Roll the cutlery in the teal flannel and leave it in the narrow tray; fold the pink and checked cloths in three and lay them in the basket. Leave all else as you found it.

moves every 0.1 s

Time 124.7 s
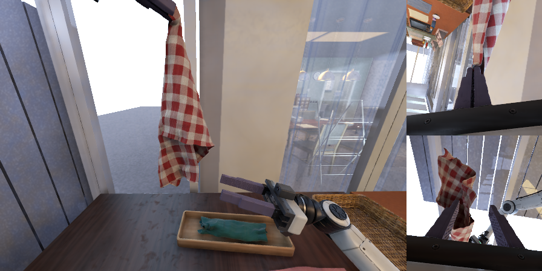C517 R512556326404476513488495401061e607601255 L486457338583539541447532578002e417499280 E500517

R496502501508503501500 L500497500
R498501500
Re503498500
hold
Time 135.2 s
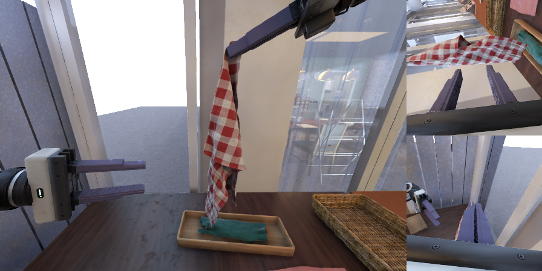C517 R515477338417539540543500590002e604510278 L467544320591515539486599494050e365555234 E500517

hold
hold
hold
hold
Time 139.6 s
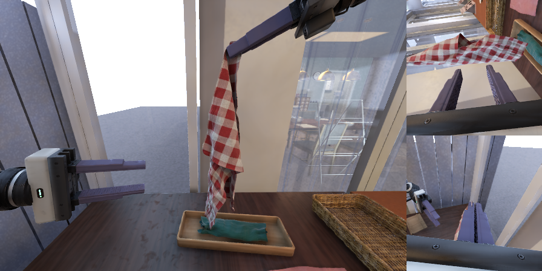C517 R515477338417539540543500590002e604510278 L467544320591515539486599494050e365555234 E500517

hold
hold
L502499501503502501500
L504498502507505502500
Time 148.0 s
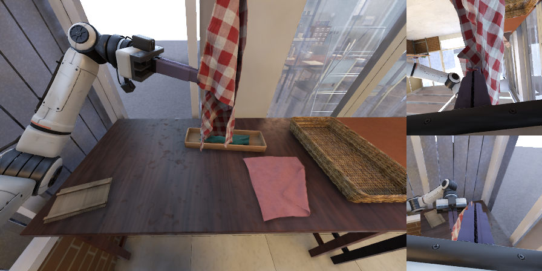C539 R517471339417540539542500591002e606503279 L504525334596526489512500599002e410558294 E500540

R512529488498491495500 L466507491502498520500
R515538486498489494500 L461506489502498524500
R515543485498488494500 L459504489502497526500
R513547485498488495500 L460500490501497526500
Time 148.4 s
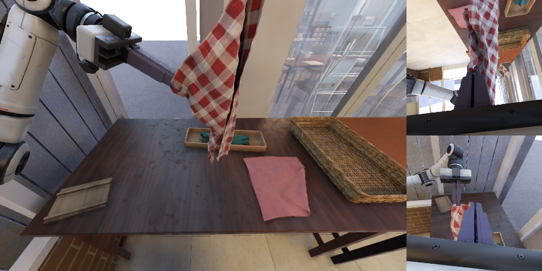C539 R523486334416547525528499596002e612511279 L488527330583556494508500600002e402545293 E500540

R510549485498489495500e516523495 L463496491501497525500e492455496
R507550485498489494500 L467494491501497525500e493450493
R505550484499488494500 L470493490501497524500e495450490
R502547486499489495500 L475494491501497522500e499455490
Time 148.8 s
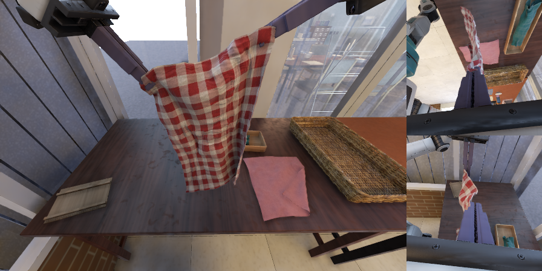C539 R527508327417554510512499599002e618522277 L473525326557582498503500600002e399524290 E500540

R500540488499491496500 L480494493500498519500e503462491
R499529491499493497500 L486496495500499514500e504472493
R499519494499495498500 L491498497500499509500e502482494
R500509498 L495499499500499504500e501492498
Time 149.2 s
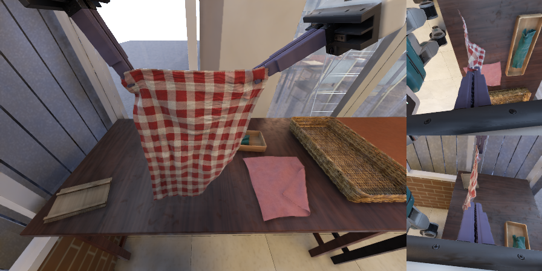C539 R526521323418558500501500600002e620528276 L466523323537593499500500600002e400512287 E500540

hold
R500500500
hold
hold
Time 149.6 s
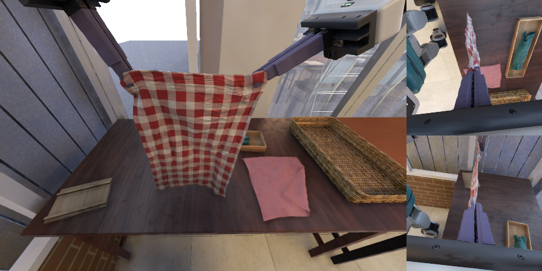C539 R526522323419558500500501600002e620528276 L466523323536593500500500600002e400512287 E500540

hold
hold
hold
hold
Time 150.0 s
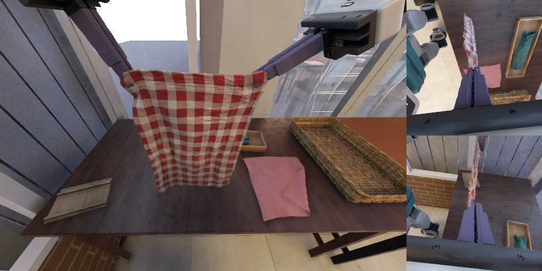C539 R526522323419558500500501600002e620528276 L466523323537593500500500600002e400512287 E500540

hold
hold
hold
hold
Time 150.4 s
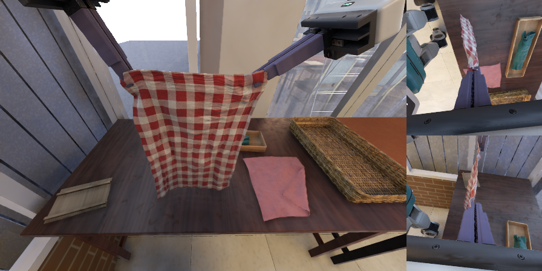C539 R526522323419558500500501600002e620528276 L466523323537593500500500600002e400512287 E500540

hold
hold
hold
hold
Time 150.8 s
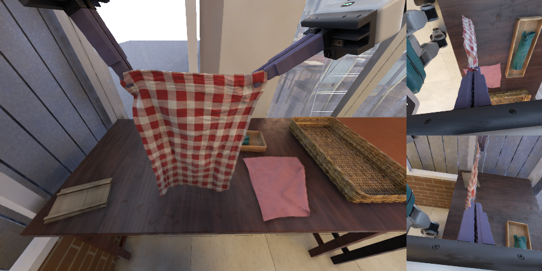C539 R526522323419558500500501600002e620528276 L466523323537593500500500600002e400512287 E500540

hold
hold
hold
hold
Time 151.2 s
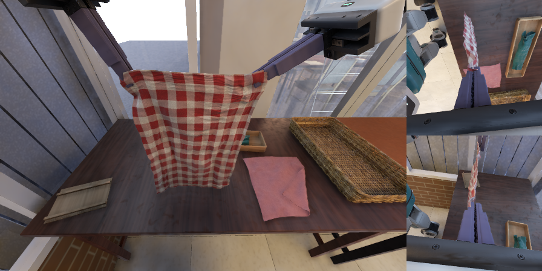C539 R526522323419558500500501600002e620528276 L466523323537593500500500600002e400512287 E500540

hold
hold
hold
hold
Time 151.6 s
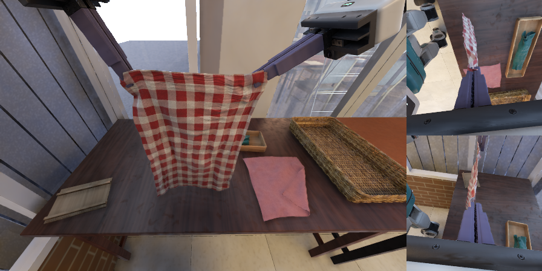C539 R526522323419558500500501600002e620528276 L466523323537593500500500600002e400512287 E500540

hold
hold
hold
hold
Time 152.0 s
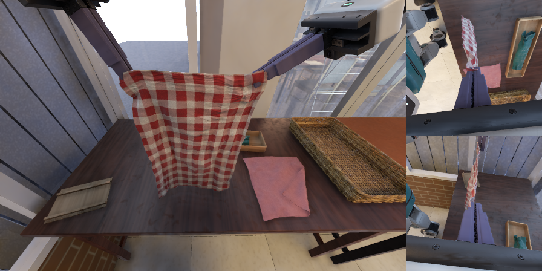C539 R526522323419558500500501600002e620528276 L466523323537593500500500600002e400512287 E500540

hold
hold
hold
hold
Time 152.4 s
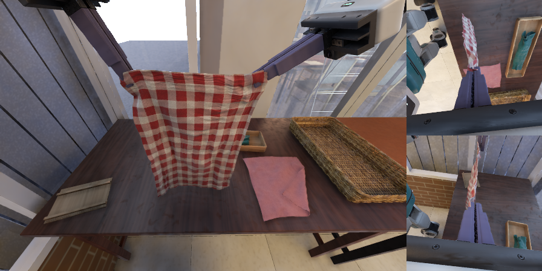C539 R526522323419558500500501600002e620528276 L466523323537593500500500600002e400512287 E500540

hold
hold
hold
hold
hold
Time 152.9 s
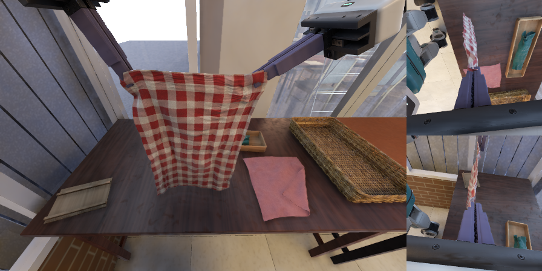C539 R526522323419558500500501600002e620528276 L466523323537593500500500600002e400512287 E500540

R499501493 L499501493e494498495
R498503485 L498503484e487495488
R497505473 L497505472e479493480
R496507462500499500500 L496507462e475498477
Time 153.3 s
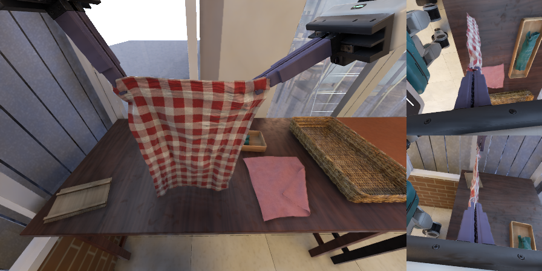C539 R525524314419558500501500600002e623529273 L465525314536593500500500600002e394510281 E500540

R495508453 L495508453500500500500e474505478
R494510449500499500500 L494510449e475507478
R494513450 L494513449
R495517454 L495517454499500500500
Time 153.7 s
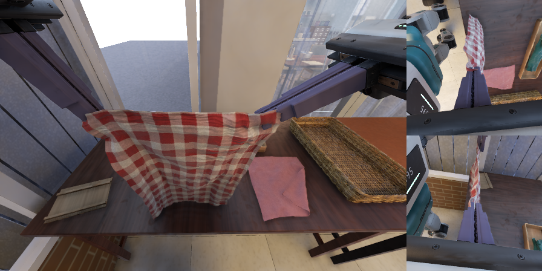C539 R523529293419558501500499600002e630531261 L463530293536593501500499600002e383512272 E500540

R497525466 L496525466
R498533480 L497533479
R499537500 L498537499
R499537517 L499536517
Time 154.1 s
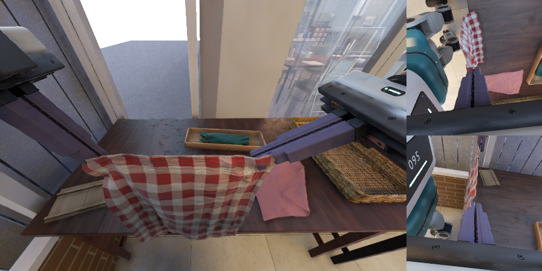C539 R522541287418558500500500600002e635535252 L461543287536593501500500600002e377520266 E500540

R500531533500501499500 L500531533e500513505
R500525544500502499500 L500525543e505507510
R500521549500503500500 L499520549
R500519551 L499519552
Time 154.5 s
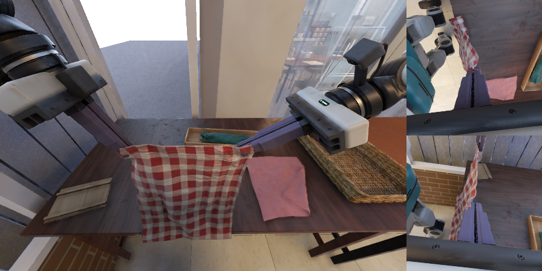C539 R522554306418558501502501600002e632540259 L461555306536593499500501600002e378524270 E500540

R500519552501503500500e486505525 L500519552
R500519552501503499500 L499518552
R500518551 L499518552502499500500
R500518551500503500500 L500518553
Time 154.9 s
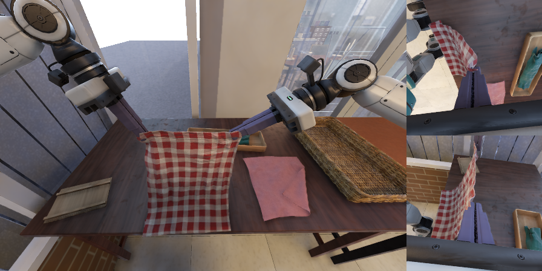C539 R521562329419558503504501600002e625543271 L461563328537593500500500600002e385528279 E500540

R500518552500503500500 L500518553e521503521
R500519551501503500500 L500518552e524502522
R500522548501503500500 L499521549502500500500
R500526544501503500500 L499526544503500500500
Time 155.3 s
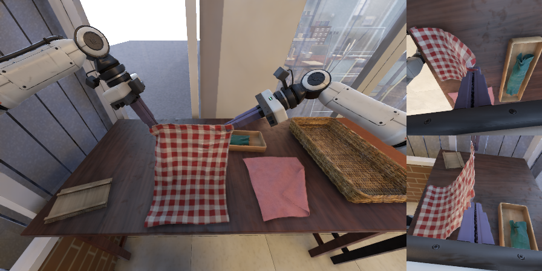C539 R521571348419558506507501600002e615547281 L461572347537593500500500600002e395531288 E500540

R500533535501504499500 L499534536504499501500
R500539527500505499500 L500540528505499500500
R500542519500505500500 L500542520505499500500
R500541513501504500500 L500539514505500500500
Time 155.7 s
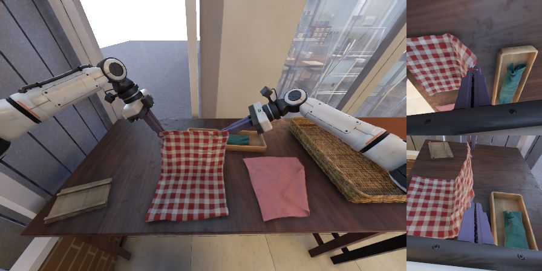C539 R521589361419558511514501599002e608554286 L461590361536593506500494600002e400538292 E500540

R501531508501503500500 L500530509504500500500
R500518505500502500500 L500519505
R500508502 L500508502
L500502501501500500500
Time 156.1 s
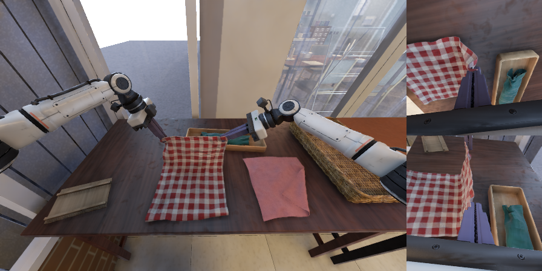C539 R521597363420558513516500599002e607558286 L461598363536593508500491600002e400543292 E500540

R501500500
hold
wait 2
R500499501
hold
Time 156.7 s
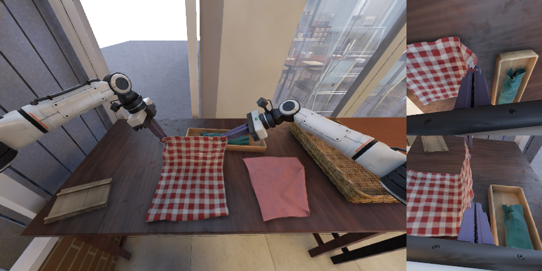C539 R521597363420558513516500599002e607558286 L461598363536593509500490600002e400543291 E500540

R500500501
Re502496500
hold
hold
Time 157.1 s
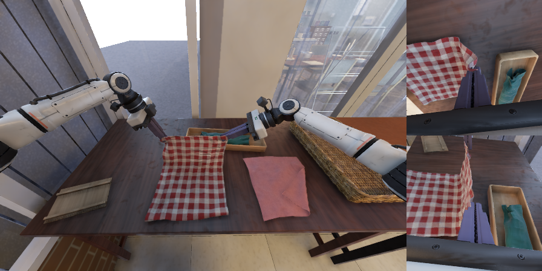C539 R521596363420558513516500599002e607556286 L461597363536593509500490600002e400543292 E500540

hold
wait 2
L500501500
R498502501503498499500 L498503501502499500500
R495506503507495499500 L496506502505499500500
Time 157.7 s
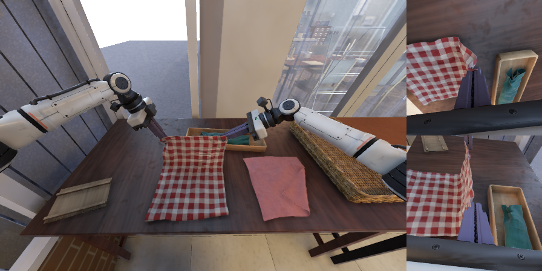C539 R521596363420558513515498599002e606557286 L461597363536593510499489599002e399543291 E500540

R492511505513491498500 L492511502510499500500
R489515505518487497500 L490515502513499500500e476507481
R488517500522483497500 L490517498514498500500e474506478
R490518494524480497500 L492517493515499500500
